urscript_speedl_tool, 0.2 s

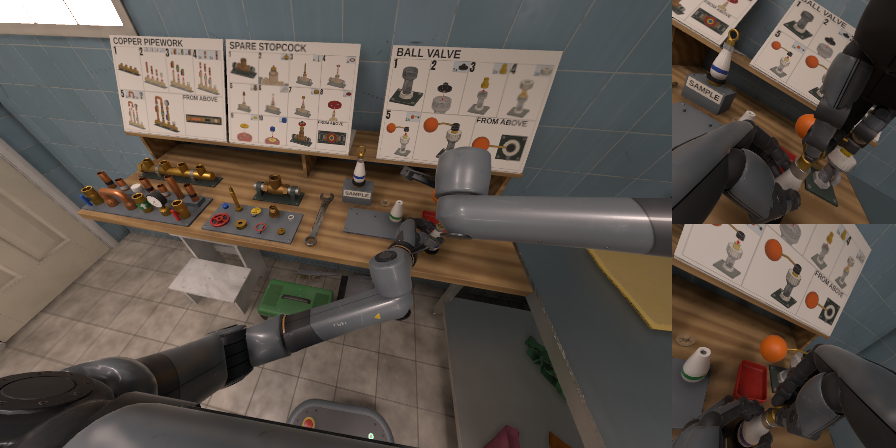R 263 383 390, 5 100 6, 68 -8 73, 0, tips 11 37 123, 24 49 124, 6 56 125, -13 42 57. L 257 444 384, 89 38 24, 26 0 -97, 21, tips 17 -27 124, 25 -62 124, 6 -65 124, -14 -43 57. Camera 515, 0 73 69, 100 0 0

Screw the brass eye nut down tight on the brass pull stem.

speedl(in_tool([0.000, 0.000, 0.000, 0.00, 0.00, 0.00]), a=5) # right
rq_move(249) # right
set_thumb([-0.003, -0.012, -0.002]) # right
set_index([0.000, 0.013, 0.002]) # right
set_middle([0.000, 0.011, -0.002]) # right
set_ring([0.000, 0.000, 0.000]) # right
speedl(in_tool([0.000, 0.000, 0.000, 0.00, 0.00, 0.00]), a=5) # left
rq_move(240) # left
set_thumb([0.000, 0.000, 0.000]) # left
set_index([0.000, 0.000, 0.000]) # left
set_middle([0.000, 0.000, 0.000]) # left
set_ring([0.000, 0.000, 0.000]) # left
